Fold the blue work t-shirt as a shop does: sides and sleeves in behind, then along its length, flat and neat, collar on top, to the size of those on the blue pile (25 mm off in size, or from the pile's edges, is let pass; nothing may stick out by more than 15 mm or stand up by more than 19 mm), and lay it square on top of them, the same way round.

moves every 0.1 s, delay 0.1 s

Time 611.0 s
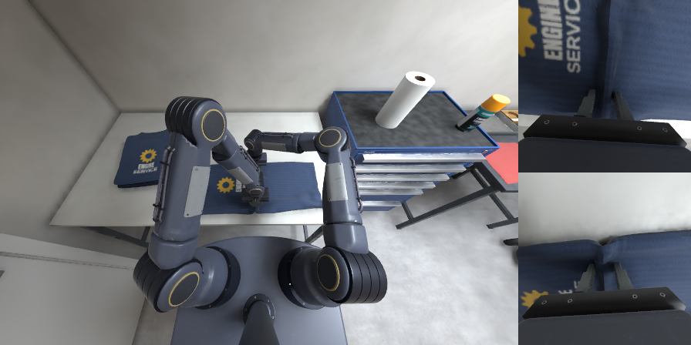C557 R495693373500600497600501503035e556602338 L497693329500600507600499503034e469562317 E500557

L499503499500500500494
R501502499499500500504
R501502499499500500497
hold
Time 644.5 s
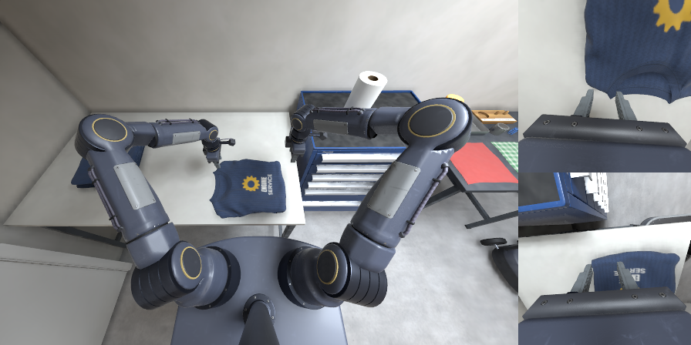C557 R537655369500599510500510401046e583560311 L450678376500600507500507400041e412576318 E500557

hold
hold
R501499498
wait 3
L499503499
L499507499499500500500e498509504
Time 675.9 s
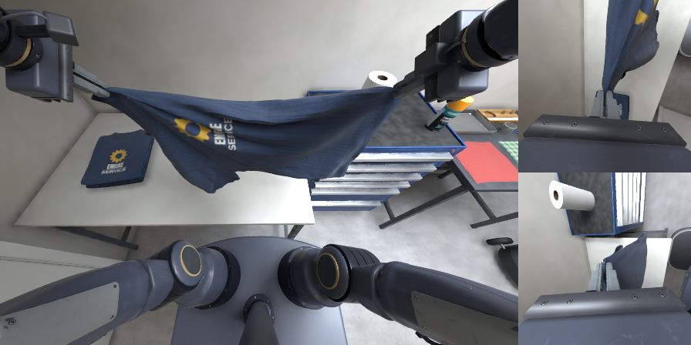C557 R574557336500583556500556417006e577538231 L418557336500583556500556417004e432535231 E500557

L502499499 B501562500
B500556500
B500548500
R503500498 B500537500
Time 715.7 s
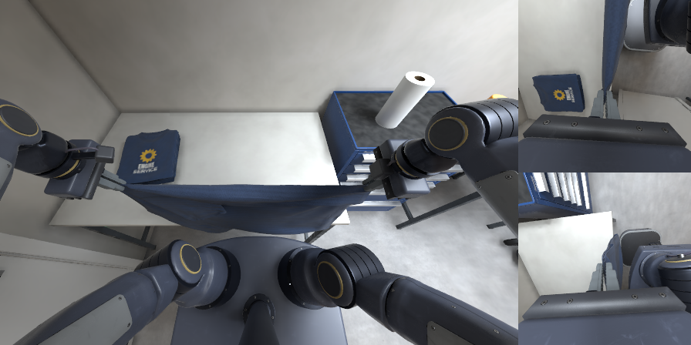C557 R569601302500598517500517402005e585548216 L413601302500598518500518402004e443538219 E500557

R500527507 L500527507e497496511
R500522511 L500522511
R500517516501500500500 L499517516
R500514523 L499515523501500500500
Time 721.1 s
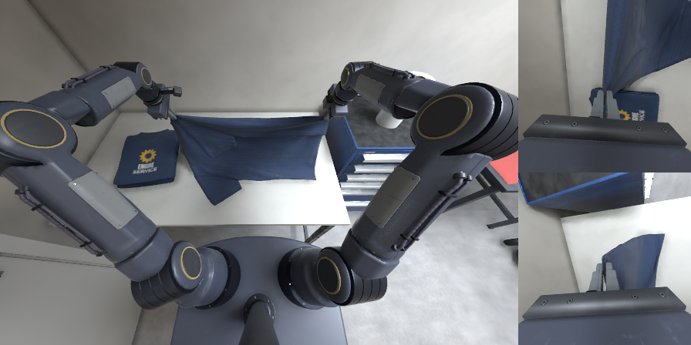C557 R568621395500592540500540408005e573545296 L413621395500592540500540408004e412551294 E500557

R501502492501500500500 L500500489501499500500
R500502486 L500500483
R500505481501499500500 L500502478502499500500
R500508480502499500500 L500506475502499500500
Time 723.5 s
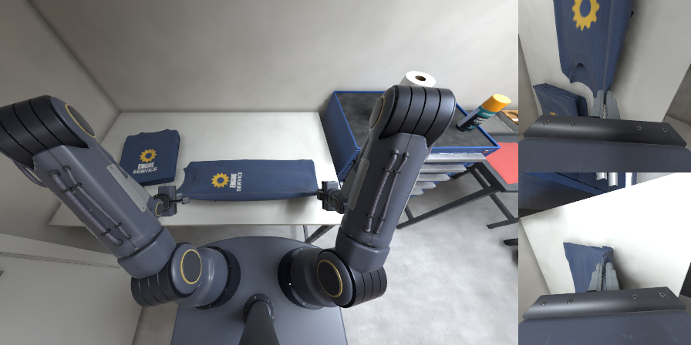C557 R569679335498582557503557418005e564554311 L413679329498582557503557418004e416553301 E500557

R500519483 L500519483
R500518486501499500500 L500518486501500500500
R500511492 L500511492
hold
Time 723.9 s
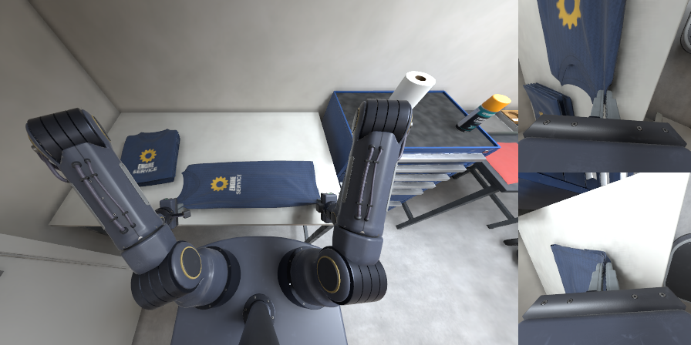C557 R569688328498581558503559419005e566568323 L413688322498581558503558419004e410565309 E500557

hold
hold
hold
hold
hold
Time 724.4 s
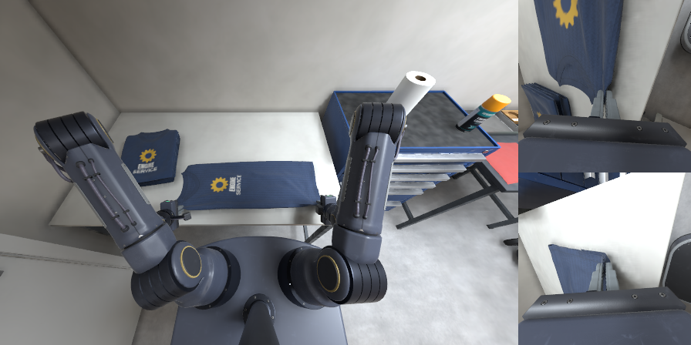C557 R568689328498581559503559419005e566570325 L413689321498581559503559419004e409567310 E500557

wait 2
R501501497 L500501497
R501503496 L500502496
R500503496499500500500 L501503496499500500500
R500502497498500500515 L501502497499500500516
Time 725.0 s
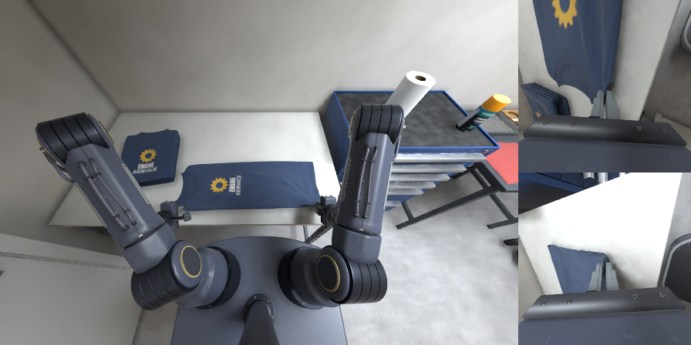C557 R569690327498581559503559419005e566571325 L413690321498581558503558419004e409568311 E500557

L500501498499500500500
hold
hold
hold
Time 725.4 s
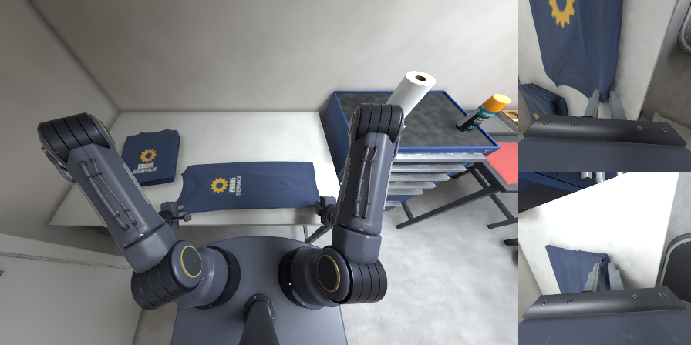C557 R569690326498582557503557418020e566571325 L413690320498582557503557418020e409568311 E500557

hold
R500500498 L500499498
R502499494497501500500 L499498495497500500500
R503496490494501500500 L497496491494500500500
R505492488491500500503 L496492488491500500503
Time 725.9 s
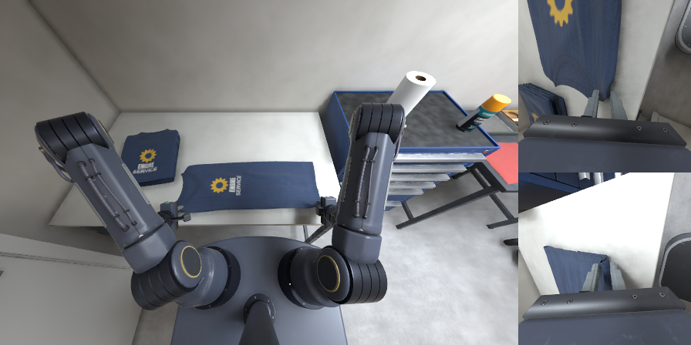C557 R569690325498584555503555416020e566570325 L412690319498583555503555417020e409567310 E500557

R505489487489500500506 L495489486489500499506
R505482490486500500500 L496482489485500499500
R505477493483500500508 L497477493483500499508
R504478498485500499500 L499478499487500500500
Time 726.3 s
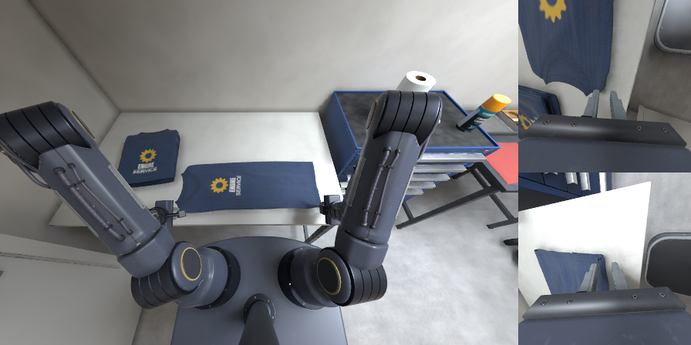C557 R571684321498592540503540408028e566557314 L411684314499592539503539408026e413555301 E500557

R501485502489500499504 L500485503491499500503
R498487508490500500500 L504488507493498499500
R499485511488500499504 L505487509492498499504
R499482514486500499500 L508484510491497499500
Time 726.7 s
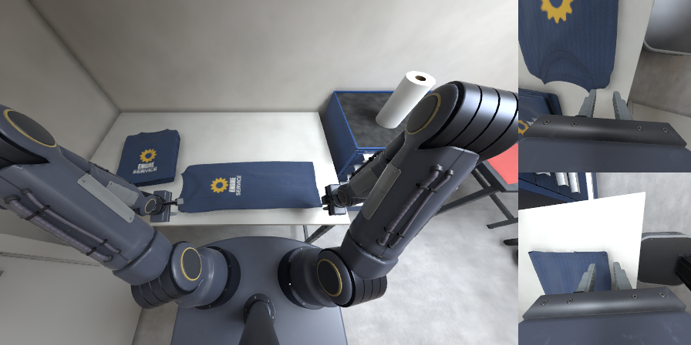C557 R571677323499597523503524403036e570544297 L411678317499596526505526404035e414545286 E500557

R497481517485499499505 L509482511490496500505
R495480521488496500500 L514483512490496499500
R491481525491493500503 L517484513491495498504
R487481528494490500500 L518484513493492498500
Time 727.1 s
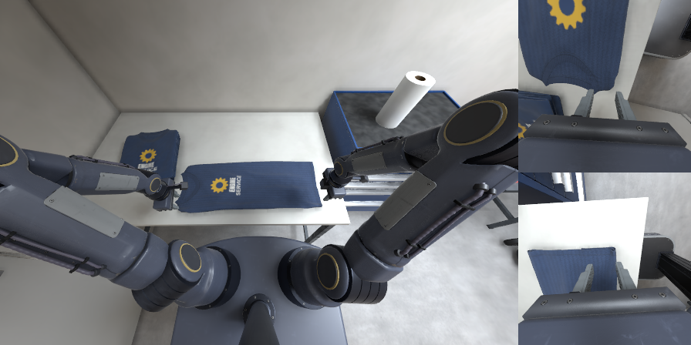C557 R569669331500600505507505400044e579543290 L415671322499599513511513401044e410544277 E500557

R482482531496487500504 L520484512495490499504
R480484532497487500500 L521487511496490499500
R478486533498488500500 L522489510496490499500
R478487532498490500500 L521490509496490499500
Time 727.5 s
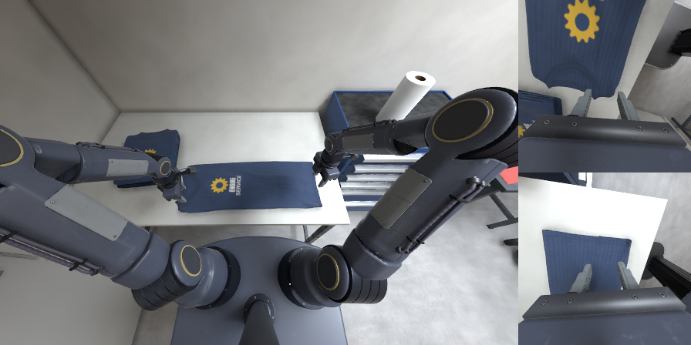C557 R562662345500600499524499403048e578545294 L424665327500600505525505403048e412543279 E500557

R479489529499491500504 L519492507497492500504
R482492524499493500500 L516494506498494500500
R486494519499494500500 L513495504498495500500
R492497510 L507497502
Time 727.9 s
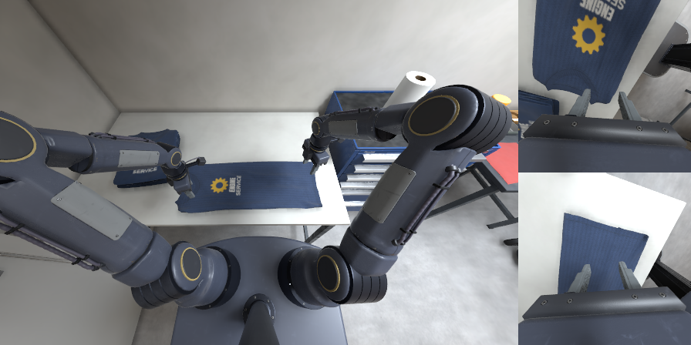C557 R553658356500600496536497407052e574549301 L431662330500600500536501407052e415543282 E500557

R497498503 L503498500500499500500
hold
R501499499
hold
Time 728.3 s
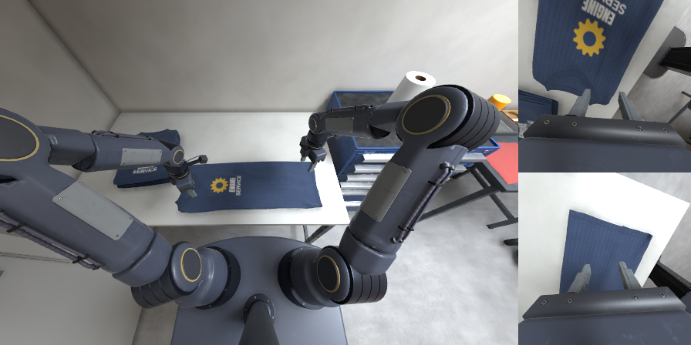C557 R552658358500600496537496407052e573550303 L432662331499600500537500407052e416543283 E500557

hold
R501500499 L500500499
hold
R501500499
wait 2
B500499500
B500491500
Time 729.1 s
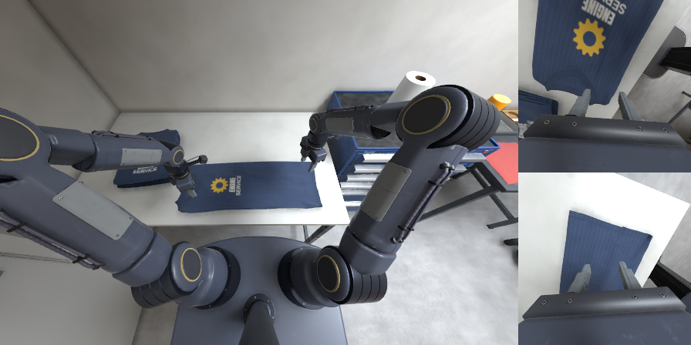C557 R552658358500600496537497407052e574550303 L432662331500600500537500407052e416543283 E500557

B500476500
B500460500
B500448500
B500446500
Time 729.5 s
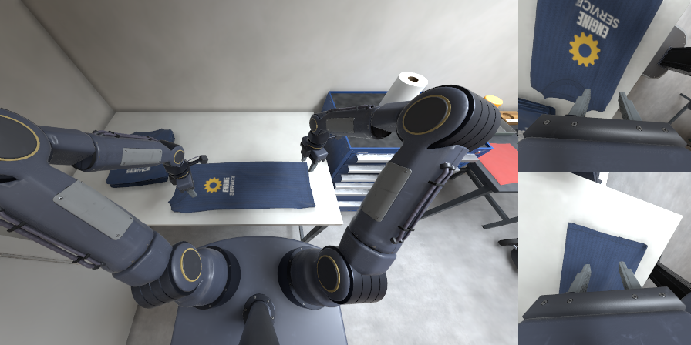C557 R553658358500600496537496407052e572550303 L433662331500600500537500407052e414543283 E500557

B500449500
B500461500
B500477500
hold
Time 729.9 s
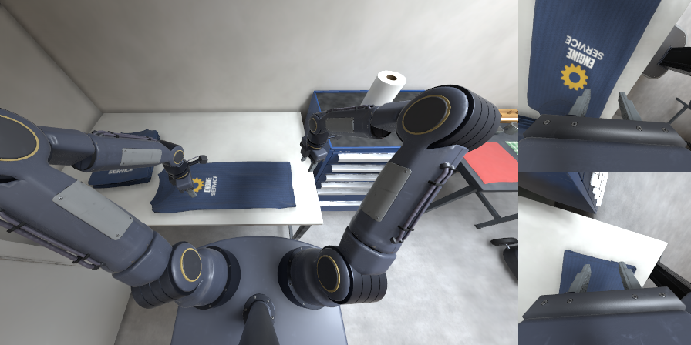C557 R552658358500600496537497407052e571550303 L432661331499600500537500407052e413543283 E500557

hold
hold
hold
hold
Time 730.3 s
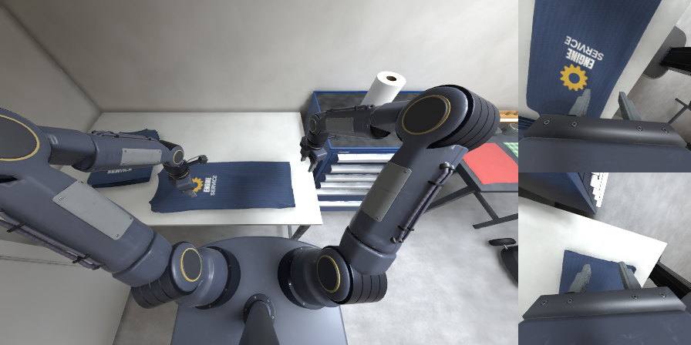C557 R553658358500600496537496407052e574550303 L432662331500600500537500407052e416543283 E500557

hold
hold
hold
R499500499500499500500
R496502501500496500500
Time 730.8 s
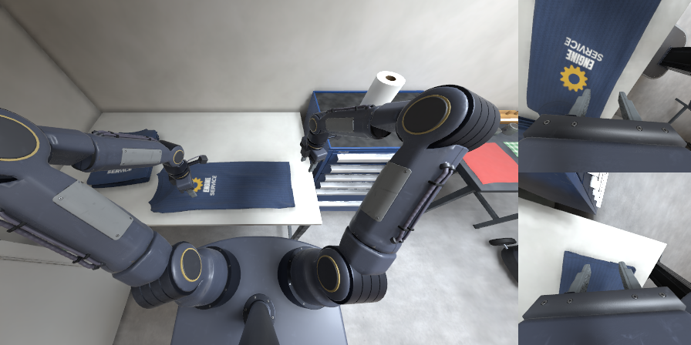C557 R552658358500600496537497407052e574550303 L432662331500600500537500407052e416543283 E500557

R488505505499489499500
R479510510498480498500e497516520
R469514514498472499500e497524527
R462518517498467500500e495530532
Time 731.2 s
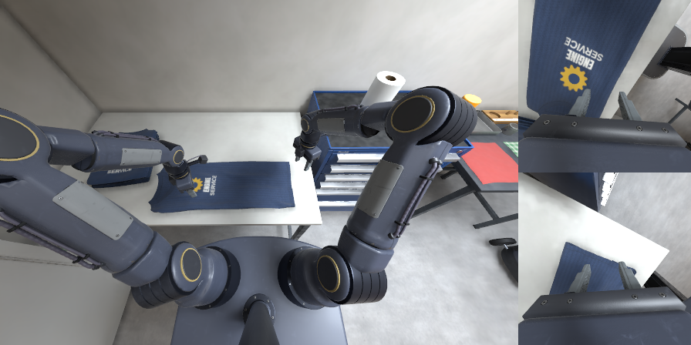C557 R546661362503600495556494417052e572553308 L432662331500600500537500407052e416543283 E500557

R456519517499464500500e492534534
R451520517500463501500e492539534
R449520517500463502500e491544533
R452519515500467503500e491545529
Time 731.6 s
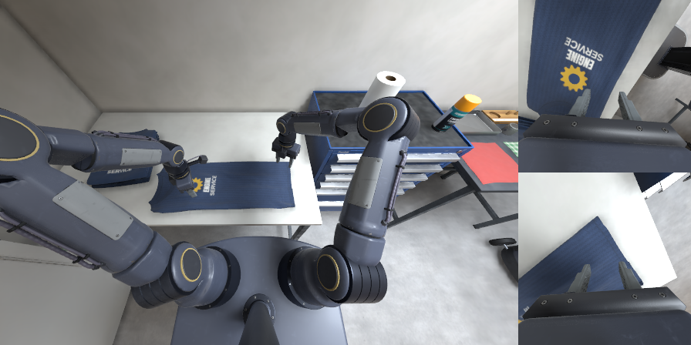C557 R527669369505600495590493456052e570567321 L432662331500600500537500407052e416543283 E500557

R458517512500472504500e492542523
R464514510501477504500e493538518
R473511508501483504500e495531513
R483507505501489503500e496522509
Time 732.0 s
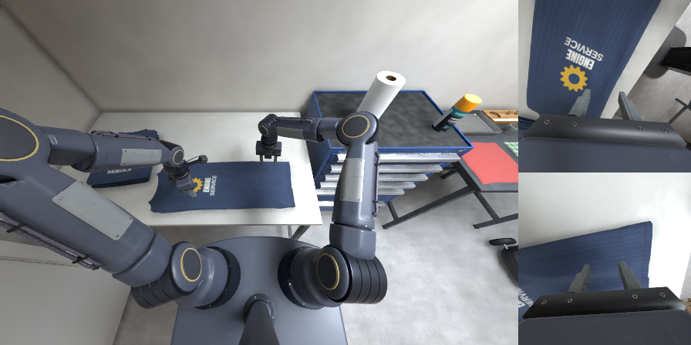C557 R510676374502600496600498494052e566584332 L432662331500600500537500407052e416543282 E500557

R491503502501494502500e497512505
hold
R500500499
R501500499500500500500
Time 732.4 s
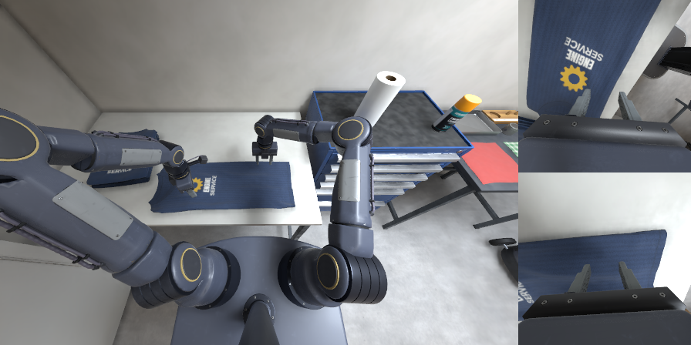C557 R506678375500600497600500502052e565590334 L432662330500600500537500407052e416543282 E500557

hold
hold
L502500500500499500500
L505500502500498500500
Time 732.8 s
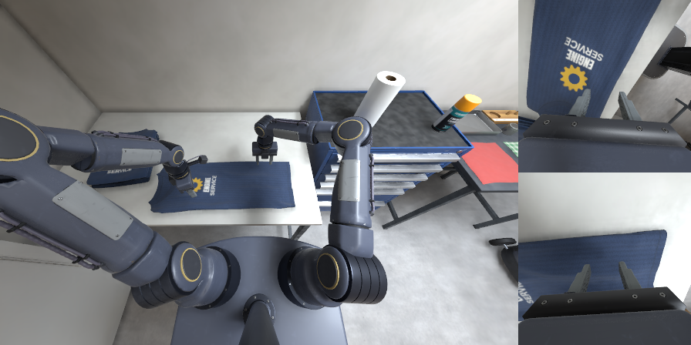C557 R507678376500600496600500502052e565590334 L432662331500600500537500407052e416543282 E500557

L510501504501495500500
L514502506501493500500
L519503507501491500500
L523503509501488499500
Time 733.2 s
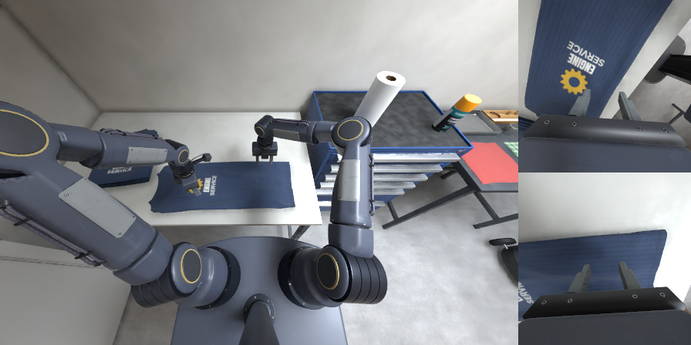C557 R507678376500600496600500502052e565590334 L437663333500600501544501410052e417544285 E500557

L528504510501486499500e508506519
L532505511501485499500e511507522
L536506510501484500500e515507523
L539506509501482499500e519507524
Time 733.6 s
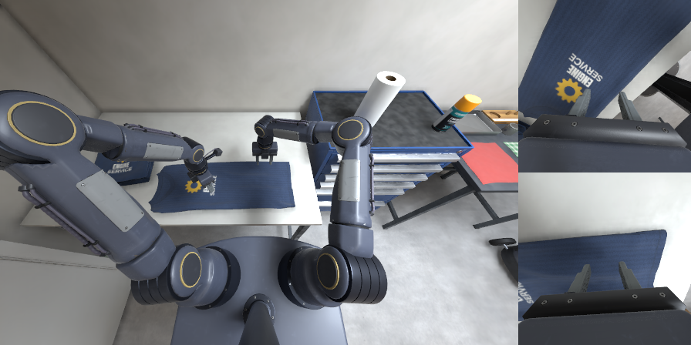C557 R507678375500600496600500502052e565590334 L448665338500600502561501421052e421546292 E500557

L542507507501481499500e522507524
L543507505501480499500e524507523
L546508503501480499500e527508522
L546508501501480499500e529508519
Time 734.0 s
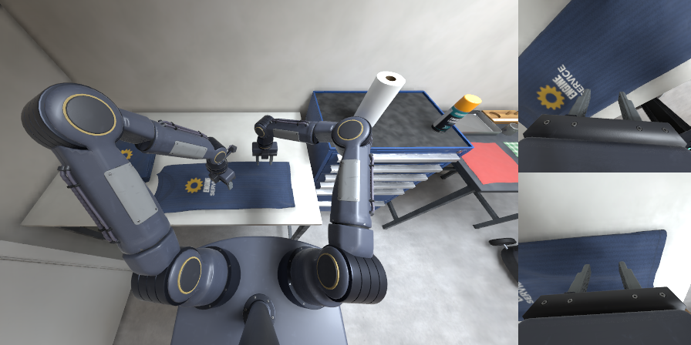C557 R506678375500600496600500502052e565590334 L466668341501600503581501441052e430548302 E500557

L545509498501480499500e531508517
L544509495501480499500e532508515
L543508493502481499500e532507513
R500499499 L539508491501482499500e530507510
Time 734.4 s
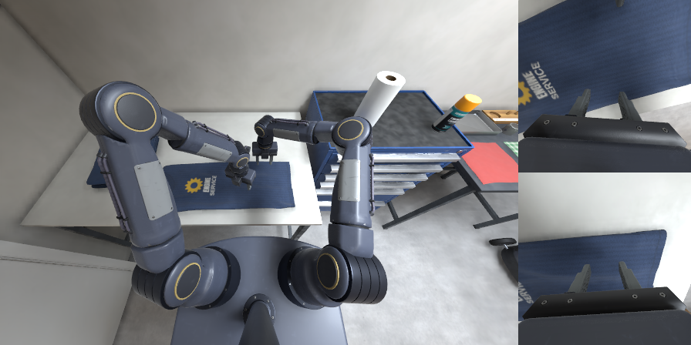C557 R506678375500600496600500502052e565590334 L485672340500600504594501466052e443551309 E500557

L536508490501483499500e530507508
L531508490501485499500e527507506
L527507490501487499500e524506504
L523506490501489499500e521506503
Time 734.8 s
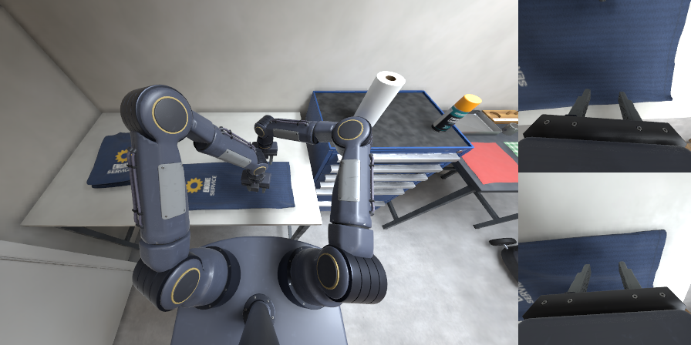C557 R506678375500600496600500502052e565590334 L499676336500600506599501488052e455554312 E500557

L518505492501491499500e517505502
L514504493501493500500e513504501
L508502495500496500500
L504500497500498500500
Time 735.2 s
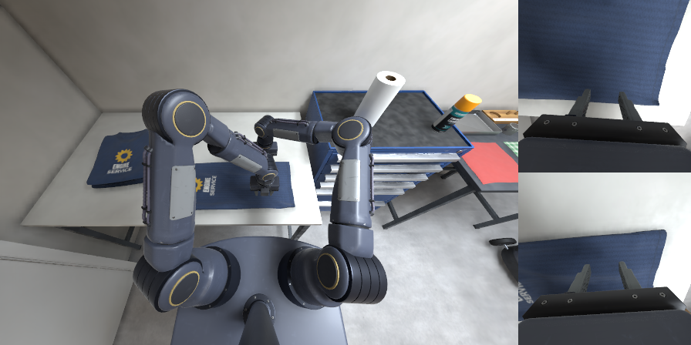C557 R506678375500600496600500502052e564590334 L506678333499600507600501501052e463555313 E500557

hold
L500500499
hold
hold
R500502499 L499502499
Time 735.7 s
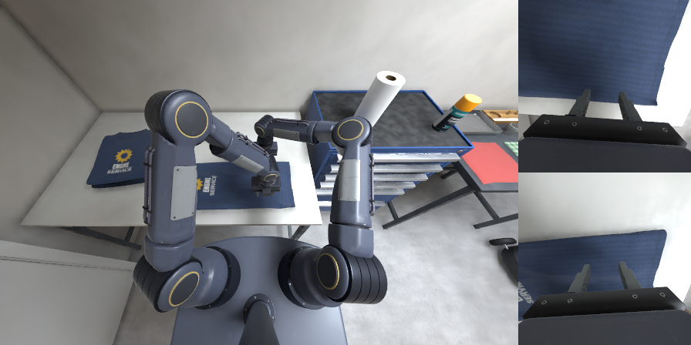C557 R506678375500600496600500502052e564590334 L507678333499600507600500502052e464556313 E500557

R499506500 L499506500
R499509500 L499509500
R499511500500500500503 L499511500500500500503
R499512500 L499512500
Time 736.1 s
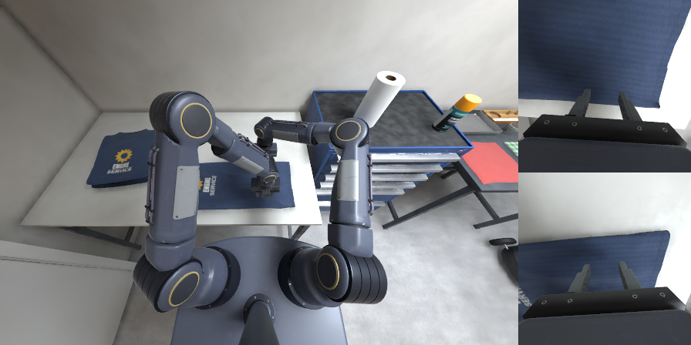C557 R506681376500600496600500502052e564591334 L506681333499600507600500502052e465557314 E500557

R499514500500500500504 L499514500500500500504
R499514500 L499514500
R500514500 L499514499
R500513499 L499513499
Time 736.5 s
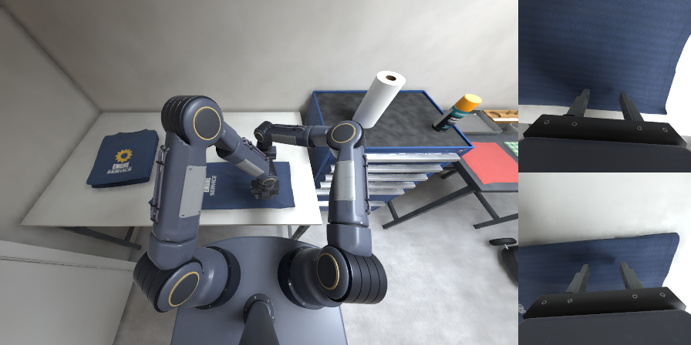C557 R506687376500600496600500502056e563595335 L506687334499600506600500502056e468560316 E500557

R500512499 L500513499
R500510499 L500511500
R500508499 L500509499
R499507499 L500506499
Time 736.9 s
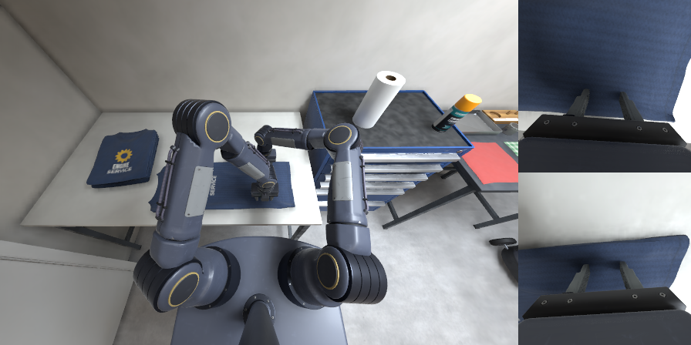C557 R506692376500600496600500502056e562598336 L506692334499600506600501502056e471564318 E500557

R499505499 L500504499
L499503499
R500503499
R500503499500501500494 L500503499500501500494
hold
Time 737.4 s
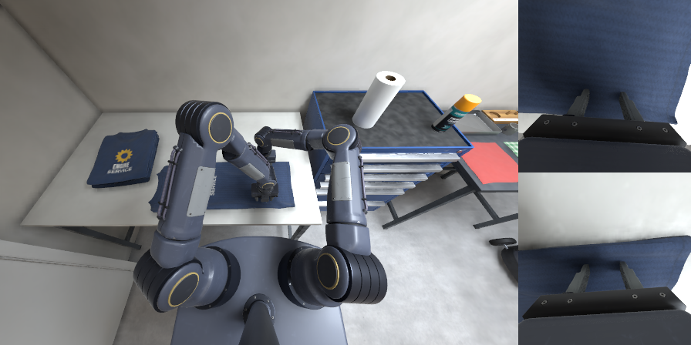C557 R506693377500600497600500502056e562599337 L506693334500600507600500502056e473565318 E500557

R500503499500500500500
hold
R500503498
L499503499500500500500
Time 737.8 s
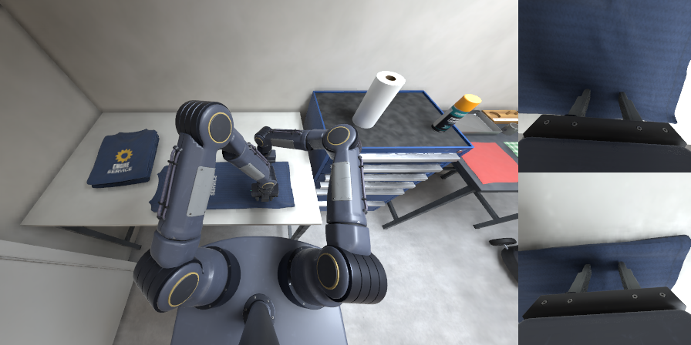C557 R506693377500600497600500501050e562599337 L506693334500600507600500501050e473565319 E500557

R500503498500500500493 L499503499500500500494
hold
R501503498499500500494 L499503499500500500493
hold
